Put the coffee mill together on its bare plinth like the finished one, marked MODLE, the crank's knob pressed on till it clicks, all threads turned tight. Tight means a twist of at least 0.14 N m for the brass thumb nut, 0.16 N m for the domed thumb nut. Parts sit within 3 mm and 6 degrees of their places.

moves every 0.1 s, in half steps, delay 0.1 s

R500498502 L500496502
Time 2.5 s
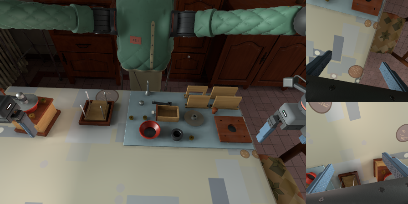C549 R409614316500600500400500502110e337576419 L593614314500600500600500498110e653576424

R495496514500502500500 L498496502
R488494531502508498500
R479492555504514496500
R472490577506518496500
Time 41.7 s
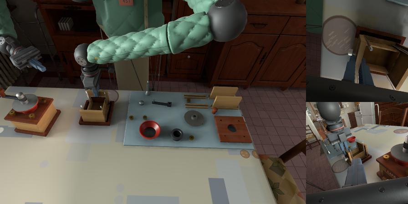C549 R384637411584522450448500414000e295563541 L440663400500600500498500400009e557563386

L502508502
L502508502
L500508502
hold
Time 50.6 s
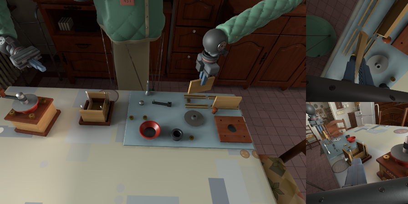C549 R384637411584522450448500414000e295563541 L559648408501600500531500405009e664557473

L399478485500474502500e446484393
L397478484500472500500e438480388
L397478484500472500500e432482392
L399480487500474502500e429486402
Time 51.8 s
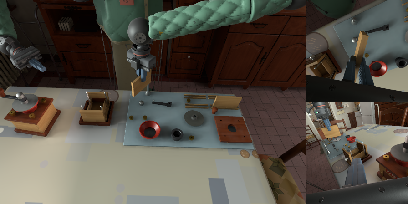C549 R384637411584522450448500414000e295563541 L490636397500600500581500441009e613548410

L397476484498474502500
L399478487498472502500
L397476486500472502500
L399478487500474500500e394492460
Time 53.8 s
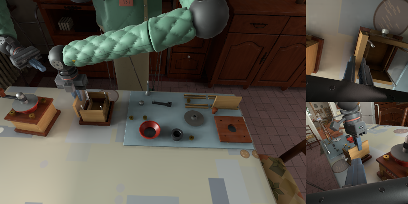C549 R384637411584522450448500414000e296563542 L424659386500600500600500498009e543560385

L502512502
hold
hold
hold
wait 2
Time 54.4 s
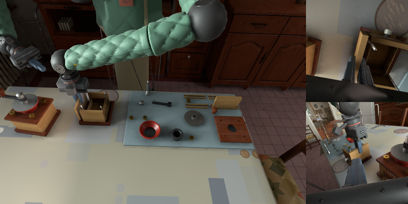C549 R384637411584522450448500414000e296563542 L424661386500600500600500498009e543563385

L504496502
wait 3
L502498502
L506502502
L510504503
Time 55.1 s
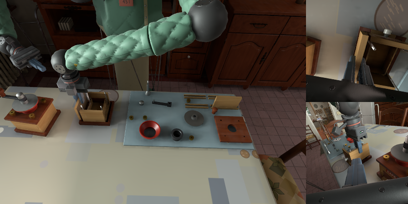C549 R384637411584522450448500414000e295563542 L424661386500600500600500498009e543563385

L512504503
L508504502
L504504502
L502506502
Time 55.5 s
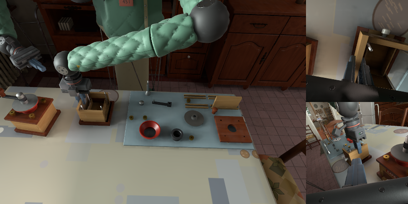C549 R384637411584522450448500414000e295563542 L426663387500600500600500498009e544564385

L500508502
L500508502e486504499
L502506502
L502502502
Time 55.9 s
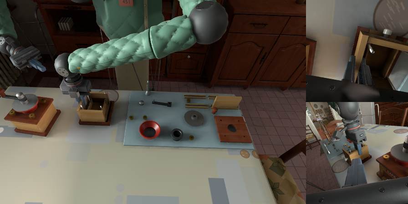C549 R384637411584522450448500414000e296563542 L426665386500600500600500498009e544564385

hold
hold
L502500502500500500527
hold
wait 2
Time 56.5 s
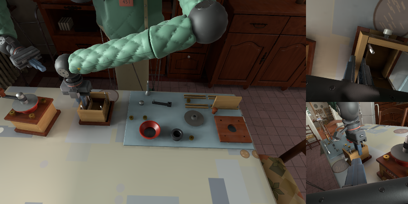C549 R384637411584522450448500414000e296563542 L426666386500600500600500498015e544564385

hold
hold
L502492502
L504474502
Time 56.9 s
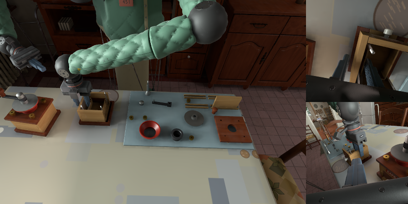C549 R384637411584522450448500414000e296563542 L426666386500600500600500498036e544565385

L508456502500502500500
L516446503500504500500
L524444503500506500500
L534450506500510500500
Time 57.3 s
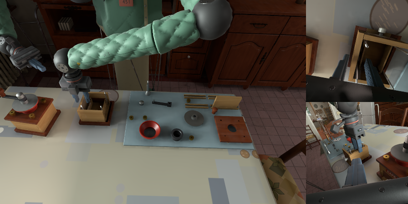C549 R384637411584522450448500414000e296563542 L427658386500600500600500497036e547560385

L544454504500512500500e538472506
L556464507500514500500e544472508
L568470506500516500500
L580478508500520500500
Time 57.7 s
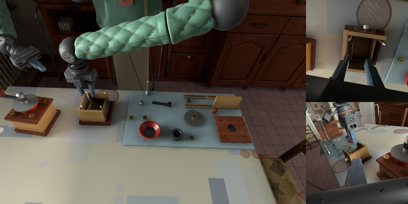C549 R384636411584522450448500414000e295563541 L437649387500600500599500488036e556553387

L586484509500524500500
L596494509500526498500e581492522
L608500510500528498500e591492529
L610502510500528500500e594498533
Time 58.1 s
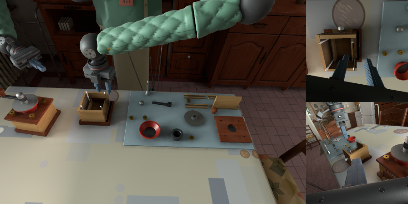C549 R384637411584522450448500414000e295563542 L456646388500600500596500471036e575550391

L612502508500528500500e600498539
L610504510500528500500e594502543
L612504510500530498500e597500549
L612504508500530498500e593500553
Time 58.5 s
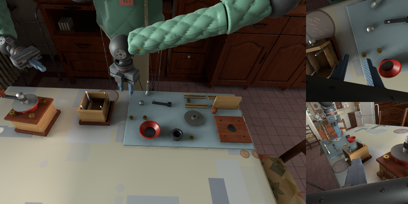C549 R384637411584522450448500414000e295563542 L480647390500600500587500451036e598550401

L614506508500528498500e593502559
L612504510500528500500e591500565
L612504510502528500500e590500571
L612502510500530498500e586500575
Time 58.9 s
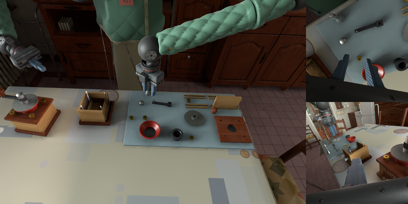C549 R384637411584522450448500414000e295563541 L504649392500600500574500433036e620549415

L612504510500530498500e578502576
L612504510500528500500e576502582
L612504508500528500500
L612504508500530500500
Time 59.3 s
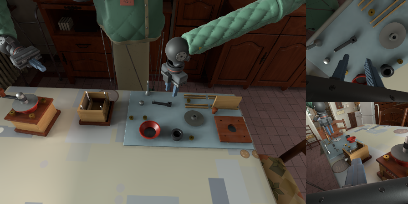C549 R384636411584522450448500414000e295563541 L529650393500600500557500418036e639549433

L612504510500530498500e565506592
L614504510500530498500e559504593
L614506510500530498500e555508595
L612504508500528500500e549510595
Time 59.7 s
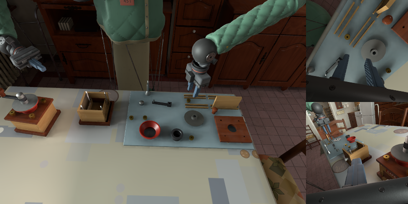C549 R384637411584522450448500414000e295563541 L553651395500600500537500407036e654551455

L610504508500528500500e543512592
L614504508498530498500e537514592
L606506510500528498500e532514584
L594502509500524500500e522514571
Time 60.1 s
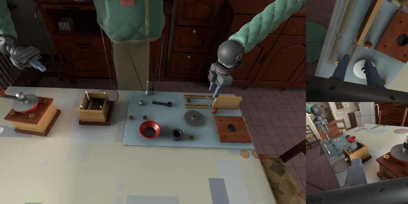C549 R384637411584522450448500414000e295564541 L578653396500600500516500401036e664554477

L580502506500520500500e519526561
L554502505500514500500e514534543
L536502504500510498500e510524529
L516498503
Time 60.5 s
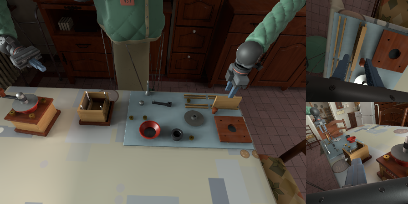C549 R384636412583522450448500414000e295564541 L595654398499600500501500400036e669559491

hold
hold
hold
L500498502
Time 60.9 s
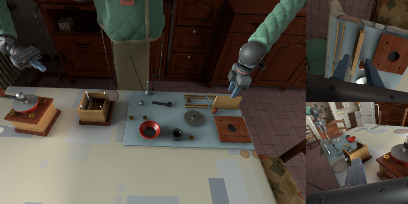C549 R384637411584522450448500414000e295564541 L597654398500600500498500400036e669560493

hold
L500500502
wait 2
L500500502
L498514502
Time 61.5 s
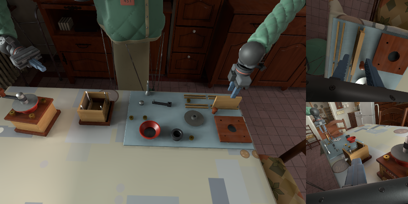C549 R384636411584522450448500414000e295563541 L597654398500600500498500400036e669560492

L498528502
L500540502
L502544502
L502536502
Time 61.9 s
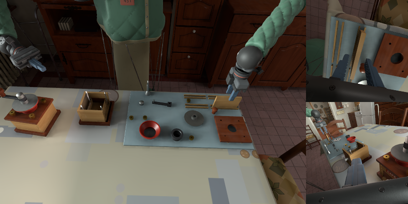C549 R384637411584522450448500414000e295563541 L596660398500600500498500400036e669562491

L500522502e499504490
L500510502e498500492
Le500498496
hold
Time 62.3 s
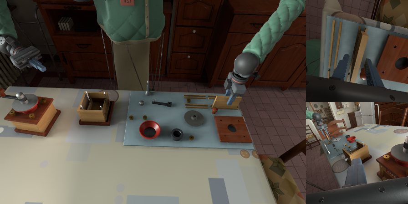C549 R384637411583522450448500414000e295564541 L596666398500600500498500400036e669564489

hold
L500498502500500500464
L500498502
hold
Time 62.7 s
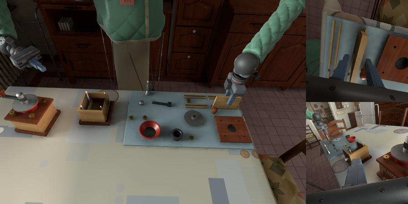C549 R384637411584522450448500414000e295563541 L596666398500600500498500400036e669564489

hold
hold
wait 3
L500478502
L498458502
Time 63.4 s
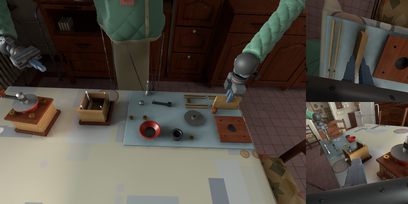C549 R384636411584522450448500414000e295563541 L596666398500600500498500400009e669564489

L490448501500498500500
L480448501500494500500
L466456498500488500500e493478478
L452464497500484500500
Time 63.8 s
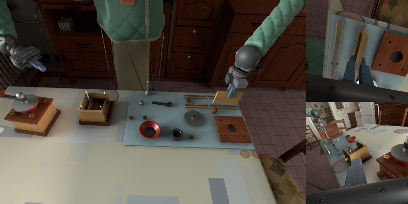C549 R384636412583522450448500414000e295563541 L594657398500600500501500400009e669561490

L436474495500480500500
L424484496500476500500
L410492495500472500500e472486418
L400498493500468502500e463486406
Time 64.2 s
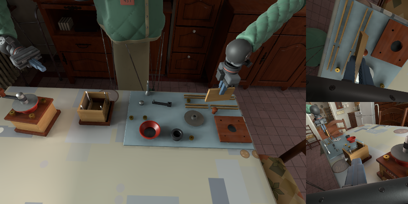C549 R384637411584522450448500414000e295563541 L580651396501600500516500401009e666558480

L394500492500466502500e459492402
L394502494498466500500e455498401
L394502494498466500500e445500397
L394502494500466502500e443502401
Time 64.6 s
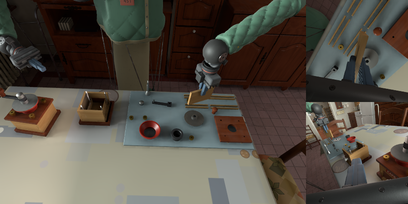C549 R384637411584522450448500414000e295563541 L558652394501600500540500408009e657555459

L396502492500466502500e441504405
L396502492500466500500e433506402
L396502494500466500500e429508406
L394502494500466502500e423510410
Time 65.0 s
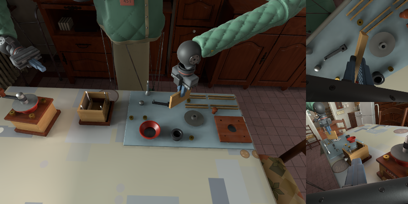C549 R384637411584522450448500414000e295563541 L534653392501600500562500422009e644556437

L392502492500466502500e421512414
L394502494500466500500e412514415
L394502494498466500500e408516419
L396502492498466502500e412516429
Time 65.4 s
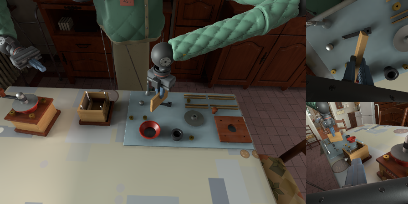C549 R384637411584522450448500414000e295563541 L510654391501600501581500441009e625558418

L394502492500466502500e404516431
L394502494500466502500e403520437
L394500492498466500500e401518441
L394504494500466500500e397522444
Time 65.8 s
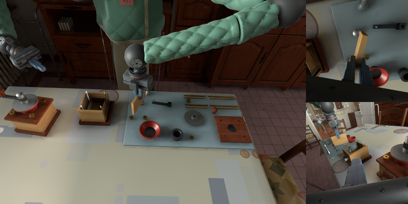C549 R384636411584522450448500414000e295563541 L487655388501600501593500463009e605561403

L396500492500466502500e400518453
L402504495498468502500
L420512498498474500500
L442516497500480500500
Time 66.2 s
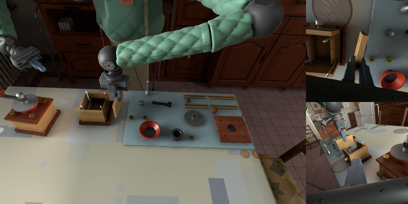C549 R384637411584522450448500414000e295563541 L464657387501600501599500488009e584565393

L468522498500488502500
L488522501
L498512502
hold
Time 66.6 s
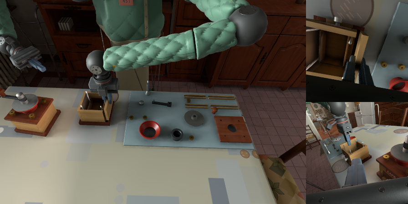C549 R384637411584522450448500414000e295563541 L455661386500600501600500498009e576569390

hold
hold
hold
L498500502
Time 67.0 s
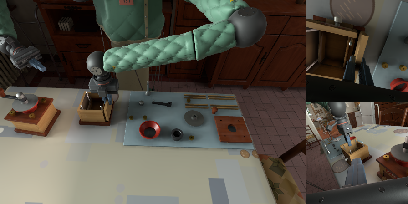C549 R384637411584522450448500414000e295563541 L455662386500600500600500498009e576570390

L494502504
L490502503
L494502502
L498504502e490504497
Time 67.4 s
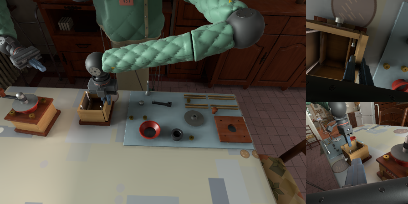C549 R384637411584522450448500414000e295563541 L454663386500600501600500498009e574571389

L502506502e492504498
L502506502e492506498
L502508502e492508498
L502510504
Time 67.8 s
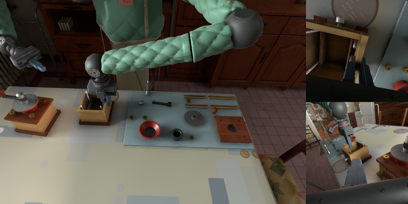C549 R384636411584522450448500414000e295563541 L453664386500600500600500498009e573571389

hold
L502496502
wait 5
L500498502500500500540
L500498502500500500540
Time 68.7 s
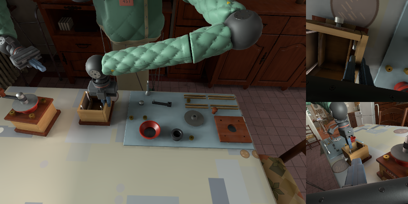C549 R384637411584522450448500414000e295563542 L453666386500600501600500498009e573572389

L502498502500500500540
L502496502500500500530
hold
hold
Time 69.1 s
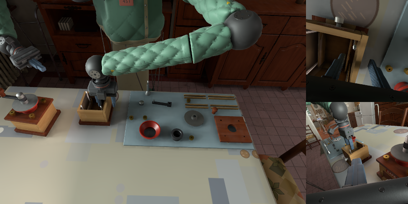C549 R384637411584522450448500414000e295563541 L453666386500600501600500498063e573572389

hold
L502484502
L506466502
L516454501
